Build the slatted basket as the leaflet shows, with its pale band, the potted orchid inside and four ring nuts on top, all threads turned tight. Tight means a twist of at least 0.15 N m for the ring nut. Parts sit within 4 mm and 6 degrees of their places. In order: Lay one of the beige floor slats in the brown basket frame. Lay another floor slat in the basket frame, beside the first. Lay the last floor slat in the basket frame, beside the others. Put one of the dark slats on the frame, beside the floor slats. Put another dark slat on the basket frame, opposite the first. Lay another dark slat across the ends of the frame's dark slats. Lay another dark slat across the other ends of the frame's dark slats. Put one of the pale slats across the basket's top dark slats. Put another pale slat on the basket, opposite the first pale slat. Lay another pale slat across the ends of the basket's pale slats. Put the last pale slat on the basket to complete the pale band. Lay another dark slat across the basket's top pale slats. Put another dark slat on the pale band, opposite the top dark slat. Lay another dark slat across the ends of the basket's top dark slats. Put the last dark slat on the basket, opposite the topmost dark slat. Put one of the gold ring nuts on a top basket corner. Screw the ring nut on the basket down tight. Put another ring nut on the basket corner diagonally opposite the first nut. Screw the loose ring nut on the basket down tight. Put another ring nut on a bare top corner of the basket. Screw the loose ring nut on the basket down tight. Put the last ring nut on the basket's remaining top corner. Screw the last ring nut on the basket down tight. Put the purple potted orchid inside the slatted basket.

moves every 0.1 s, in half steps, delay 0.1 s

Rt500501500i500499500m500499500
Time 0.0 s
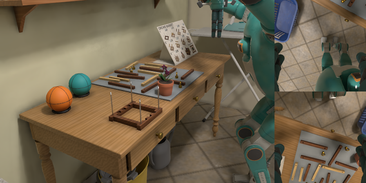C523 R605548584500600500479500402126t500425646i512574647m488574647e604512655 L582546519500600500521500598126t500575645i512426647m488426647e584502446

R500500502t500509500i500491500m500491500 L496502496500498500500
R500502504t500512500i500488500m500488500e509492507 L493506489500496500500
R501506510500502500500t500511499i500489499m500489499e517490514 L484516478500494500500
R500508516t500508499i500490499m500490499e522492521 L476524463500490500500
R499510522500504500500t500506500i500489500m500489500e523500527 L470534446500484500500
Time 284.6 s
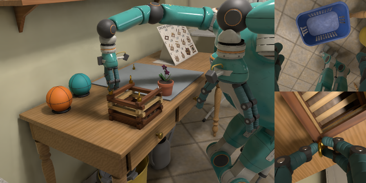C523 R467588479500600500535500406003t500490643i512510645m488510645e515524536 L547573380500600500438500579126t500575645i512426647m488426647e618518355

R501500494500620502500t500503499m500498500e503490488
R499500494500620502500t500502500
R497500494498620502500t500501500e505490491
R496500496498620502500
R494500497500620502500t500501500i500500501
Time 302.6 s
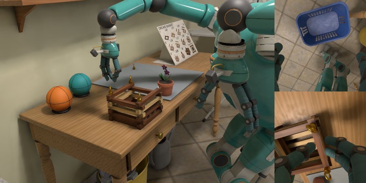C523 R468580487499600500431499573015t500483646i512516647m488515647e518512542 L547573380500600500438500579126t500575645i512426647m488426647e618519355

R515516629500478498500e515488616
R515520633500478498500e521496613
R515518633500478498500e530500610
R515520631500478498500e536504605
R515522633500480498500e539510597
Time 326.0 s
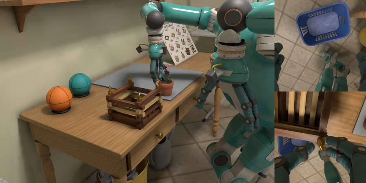C523 R514585488500600500535500594018t500482645i512517647m488517647e516523563 L547573380500600500438500579126t500575645i512426647m488426647e618519355

R502512504500594500500t500503499i500497499m500498499e502492502
R504500504500616500500t500506498i500495498m500495498e504482502
R506498503500620502500t500509496i500493497m500492497
R506500503500620500500t500509496i500493497m500491497
R506500503500622500500t500509496i500494498m500491497e502486496
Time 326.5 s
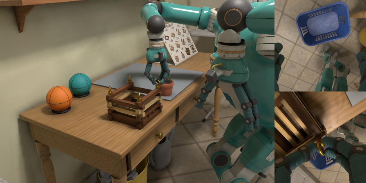C523 R515588489500600500595500530007t500488643i512510644m488514645e516523564 L547573380500600500438500579126t500575645i512426647m488426647e618519355

R506500501500622500500t500506498
R506498497500620500500t500506499i500497500m500494499e503484494
R506498497500620500500t500505499i500496499m500496499
R505500494500620500500e503482490
R505500494500620500500i500496499m500497499
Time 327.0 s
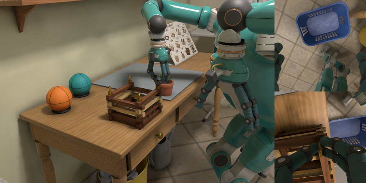C523 R516588489500600500576500435001t500491643i512507644m488509645e517520563 L547573380500600500438500579126t500575645i512426647m488426647e618519355

R503498494500622502500t500502500i500498500m500498501e503482490
R501500494500622502500
R501500494500620500500m500498500e503480488
R499500494500620500500
R497500494500620500500t500502500e505480491
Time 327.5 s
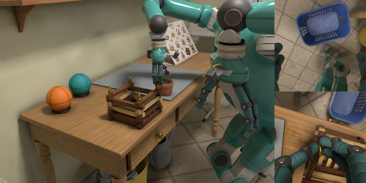C523 R517588487500600500464500407001t500490644i512507644m488510646e518515560 L547573380500600500438500579126t500575645i512426647m488426647e618519355

R496502496500620500500t500501500i500499500m500499500
R494500497500620502500t500502500m500499500e507476489
R494500497500620502500t500503499i500499500
R494500499500622500500t500504499i500498500m500497499
R494500501500622500500i500498499e507480493
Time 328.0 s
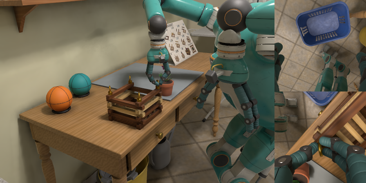C523 R516588486500600500400500492002t500490645i512507645m488510646e519509558 L547573380500600500438500579126t500575645i512426647m488426647e618519355

R494500501500620502500t500504498i500496498m500496498
R494500503500620502500m500496499e509478493
R495502506500620500500i500497499
R497500506500620500500t500505498i500496499m500496499e513472495
R497500506500612502500i500497499m500497499
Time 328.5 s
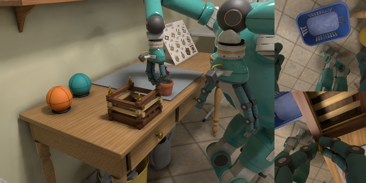C523 R514588487500600500440500580000t500490645i512506644m488509646e521504556 L547573380500600500439500579126t500575645i512426647m488426647e618519355

R500498502t500502500i500499500m500499500
R500494500500500500500t500499500i500501500m500501500
R500480498500450498500t500498500i500502500m500503500
R500466496500418498500t500496500i500503500m500504500
R503472494500398500500t500496500i500505500m500505500e497506506
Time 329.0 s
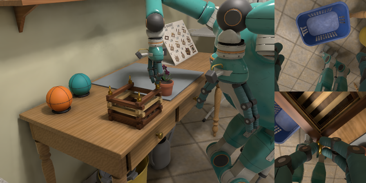C523 R514585487500600500461500592003t500488645i512507645m488511646e523501556 L547573380500600500438500579126t500575645i512426647m488426647e618519355

R505486494500386500500t500495500i500508501m500506500e495510506
R504496496500380500500t500496500i500507501m500505500e491520507
R504500498500380498500t500497500i500506501
R506500501500380498500i500504501
R506502501500380500500e493520509
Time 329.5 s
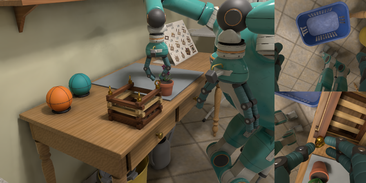C523 R515582486500600500401500510017t500482645i512516646m488517646e521505558 L547573380500600500438500579126t500575645i512426647m488426647e618519355

R506500501500380500500t500499500
R506498503500380500500
R504500504500380498500e495518511
R503502506500380498500
R504500504500378500500
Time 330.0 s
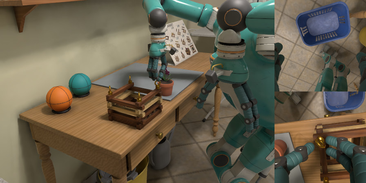C523 R516582487500600500447500415019t500481645i512518646m488518646e519511560 L547573380500600500438500579126t500575645i512426647m488426647e618519355

R501500506500380500500
R499500506500380500500e495514506
R497502506502380500500
R498500504500380500500
R496500504500380498500e496520504
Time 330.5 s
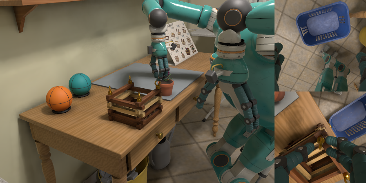C523 R516582489500600500544500410019t500481645i512518646m488518646e518516563 L547573380500600500439500579126t500575645i512426647m488426647e618519355

R494500503500380498500
R494500503500380500500e498512502
R494500501500378500500
R494500499500378500500
R494502497500380500500
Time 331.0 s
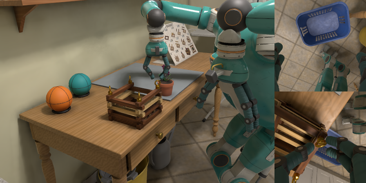C523 R515582489500600500599500512019t500481645i512518646m488518646e517521564 L547573380500600500438500579126t500575645i512426647m488426647e618519355

R494500497500380500500e497514494
R496500496500380500500
R496500496500388500500e498506498
R498500498500430500500
R500500498500474500500
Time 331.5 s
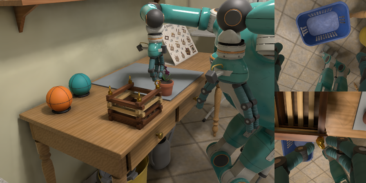C523 R514582488500600500539500592019t500481645i512518646m488518646e516525563 L547573380500600500439500579126t500575645i512426647m488426647e618519355

R500500500
hold
R500504500t500499500
R502524498t500503499i500498499m500497499
R502540498500508500500t500502500i500498500m500498500
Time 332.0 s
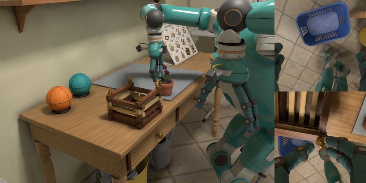C523 R514583488500600500535500594020t500481645i512518646m488518646e516526563 L547573380500600500438500579126t500575645i512426647m488426647e618519355

R502530500500550500500t500504499i500497499m500497499
R504512502500594500500t500501501i500499501m500499501
R506502505500616502500t500503499i500498499m500496499e502490502
R506500503500620502500t500508497i500494498m500491497
R504498502500620500500t500514494i500490496m500488495e504482504
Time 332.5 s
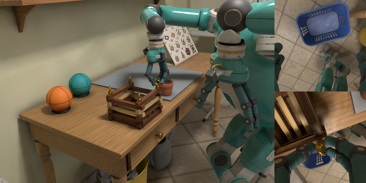C523 R514588489500600500587500550015t500484645i512514646m488517647e515528563 L547573380500600500438500579126t500575645i512426647m488426647e618519355

R506500503500620500500t500513494m500488495
R506500501500622500500t500508496m500492497
R506500499500620500500t500506498i500496499m500494499e502484498
R506498497500620500500m500497500
R506498497500622502500i500495499m500496499
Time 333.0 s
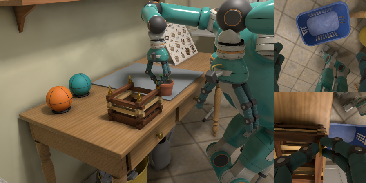C523 R516588489500600500583500444000t500491642i512508643m488508644e516524563 L547573380500600500439500579126t500575645i512426647m488426647e618519355

R505500494500622500500i500496499m500497499e501488492
R503500494500620500500t500506498i500496499
R501500494500620500500m500497500
R501500494500620502500e503482490
R499500494500622502500m500497499
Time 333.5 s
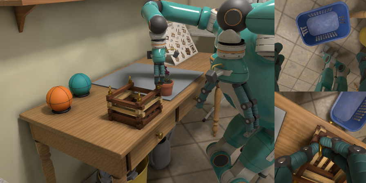C523 R517588488500600500486500401000t500491643i512507644m488508645e516521562 L547573380500600500438500579126t500575645i512426647m488426647e618520355

R499500494500622500500t500506498i500495499m500496499e503482490
R497502494500620500500i500495498
R494500495500620502500t500507497i500493497m500495498
R494500497500620502500m500496498e503482494
R494500499500620500500t500508497m500495498
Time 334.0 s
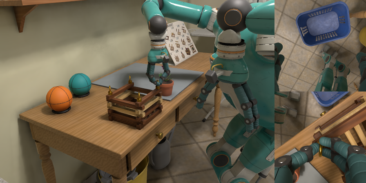C523 R516588486500600500405500470000t500492643i512506644m488507645e517517559 L547573380500600500438500579126t500575645i512426647m488426647e618519355

R494500499500620500500i500493497e506478497
R494502501500622502500t500508497m500494498
R496500504500622502500
R497500506500610500500t500505498i500496499m500496499e506482499
R498498504t500500499i500502501m500499500
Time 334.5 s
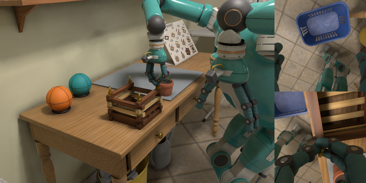C523 R514588486500600500431500573000t500495643i512501642m488507645e518512558 L547573380500600500438500579126t500575645i512426647m488426647e618519355

R500494500500500500500t500497501i500505502m500501500
R502480498500452500500t500496501i500506502m500503500
R504466498500420500500t500495500i500506501m500504499
R504470498500396500500t500495500i500506500m500504499
R506486499500384498500t500493501i500508501m500507500e498508502
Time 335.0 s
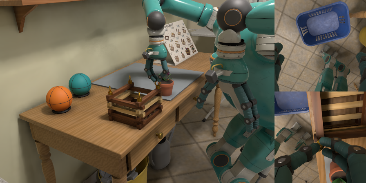C523 R515583486500600500414500552002t500490643i512507643m488510645e519510559 L547573380500600500438500579126t500575645i512426647m488426647e618519355

R504496500500380498500t500494501i500508502m500506501
R504498502500380500500t500495502i500506503
R504500504500380500500t500497501i500504502m500503501
R502500504500380500500t500498501e495516506
R500500504500380500500i500502501
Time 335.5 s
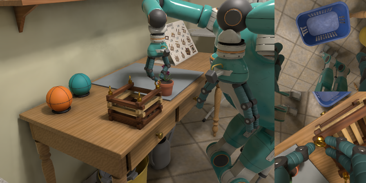C523 R516583487500600500416500446017t500482645i512516646m488517646e518515561 L547573380500600500438500579126t500575645i512426647m488426647e618519355

R500500504500380498500
R498502502500380498500t500499500i500501500e495520506
R496500502500380500500
R498500500500380500500
R498502500500380500500e496516498
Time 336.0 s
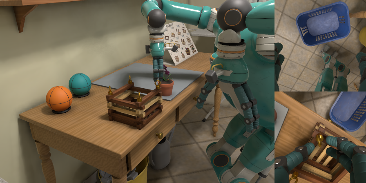C523 R515582488500600500512500401020t500481645i512518646m488518646e517520562 L547573380500600500438500579126t500575645i512426647m488426647e618519355

R498500498500378500500
R498500498500378500500
R500500496500380500500e497514494
R500500496500380500500
R502500496500380500500e498506496
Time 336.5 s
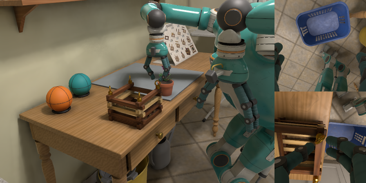C523 R515582487500600500595500467020t500481645i512518646m488518646e516524562 L547573380500600500438500579126t500575645i512426647m488426647e618519355

R504502498500380500500
R504498498500380500500
R506500501500378500500
R506500501500378500500e498512500
R504500502500388500500
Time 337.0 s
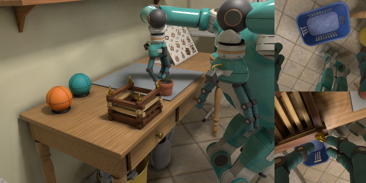C523 R516582487500600500570500571020t500481645i512518646m488518646e515528561 L547573380500600500439500579126t500575645i512426647m488426647e618519355

R502500502500430500500
R502500500500474500500
hold
hold
R500524502500504500500t500504500i500496500m500496500
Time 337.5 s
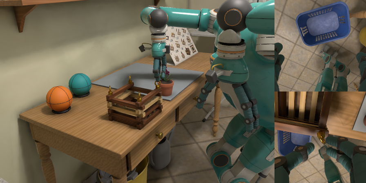C523 R517582487500600500534500594020t500481645i512518646m488518646e515529562 L547573380500600500438500579126t500575645i512426647m488426647e618519355

R500542502500514500500
R498532500500546500500t500504500i500495500m500495500e500508502
R496512498500580500500t500504500i500495500m500495500e500494496
R496500496500602500500t500504500i500495500m500495500e500492496
R496502498500612500500t500504500i500495500m500495500
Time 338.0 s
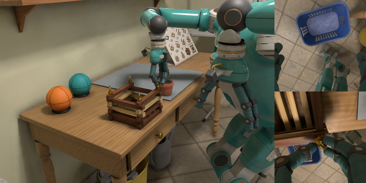C523 R516589487500600500570500571008t500486645i512512647m488512647e515531562 L547573380500600500438500579126t500575645i512426647m488426647e618519355

R494498497500618502500t500504500i500495500m500495500
R494500497500618500500t500505500i500494500m500495500e500488498
R494500499500618500500t500505500i500494499m500495500
R494500501500618500500t500501500i500498499m500499500
R494500503500618500500t500509496i500491496m500493497e502490500
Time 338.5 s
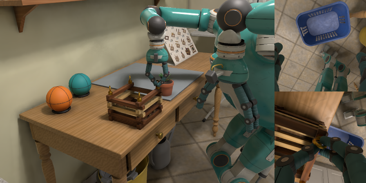C523 R515588486500600500596500471000t500492646i512507647m488505647e515529561 L547573380500600500439500579126t500575645i512426647m488426647e618519355

R496500504500618500500t500517491i500485493m500487493
R496500504500618502500m500488494
R497500506500618502500t500512494i500488495m500491496e503486506
R499502506500618500500t500510495i500489495m500494497
R499504506500618500500t500506497i500492497m500496499
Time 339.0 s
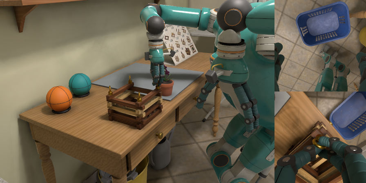C523 R514589488500600499518499402000t500495644i512506647m488501645e515527562 L547573380500600500438500579126t500575645i512426647m488426647e618519355

R501506506502618500500t500502499i500495498m500499500e502488500
R503508506502618500500
R506508505502618500500
R507508505502620500500e502488500
R510508503502618500500e502486498
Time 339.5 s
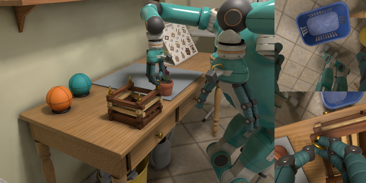C523 R514589489500600500421500439000t500494645i512505646m488502646e516524563 L547573380500600500439500579126t500575645i512426647m488426647e618519355

R510508501502614500500e502486498
R510508499500604500500
R508508499500588500500
R506506499502568500500
R504506496502548498500
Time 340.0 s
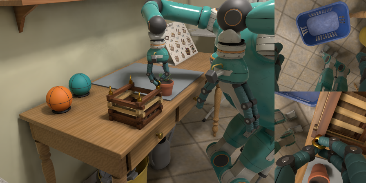C523 R516589489499600499404500527000t500494645i512505646m488502646e517520564 L547573381500600500438500579126t500575645i512426647m488426647e618519355

R502506496502526498500
hold
hold
R500504498500492500500i500496499m500499499
R500502500500482500500t500500499i500500499m500503500
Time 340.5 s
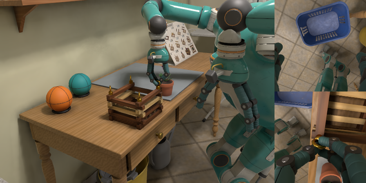C523 R516589489499600500409500542000t500494645i512505646m488502646e517520563 L547573380500600500438500579126t500575645i512426647m488426647e618519355

R500500500502476498500t500492501i500507501m500510501
R500496498502474498500t500488501i500512500m500514501
R498490498500480500500t500488501i500513501m500513501e502488496
R498484500500488500500t500496500i500505500m500504500e504484500
R500478502500494500500t500492500i500508500m500508500e504486500
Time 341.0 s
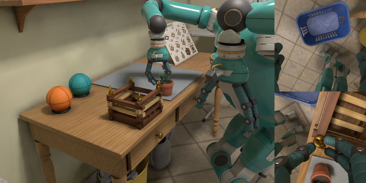C523 R516587489500600500403500524016t500482645i512516646m488516647e517519563 L547573380500600500438500579126t500575645i512426647m488426647e618519355

R500474502500496500500t500486500i500515500m500515500e504488502
R501464506500490500500t500478500i500522500m500523500
R504454515500480500500t500475500i500526500m500526500
R507464527500464500500t500476500i500524500m500524500
R510480535500450498500
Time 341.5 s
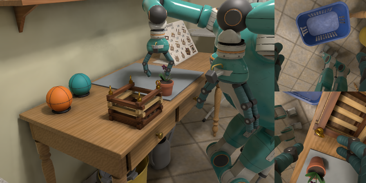C523 R516578491499600500401499511067t500457646i512541647m488541647e519515565 L547573380500600500438500579126t500575645i512426647m488426647e618519355

R511492544502440498500
R513494544500438500500
R513496546500438500500
R513496546500436498500
R513496546500436498500e519502544
